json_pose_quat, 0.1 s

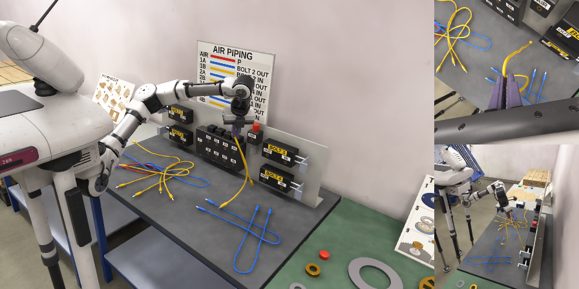R 743 -205 1186, 22 25 -94, 74 -67 -1, 5. Base. Camera -150 -853 1705, 69 57 -46, 65 -76 4
{"arm": {"position": [0.743, -0.205, 1.186], "rotation": [0.072, -0.902, -0.397, -0.154], "gripper": 0.005}, "base": [0.000, 0.000, 0.000]}

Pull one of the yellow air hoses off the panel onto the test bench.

{"arm": {"position": [0.700, -0.182, 1.154], "rotation": [0.072, -0.881, -0.448, -0.131], "gripper": 0.000}}
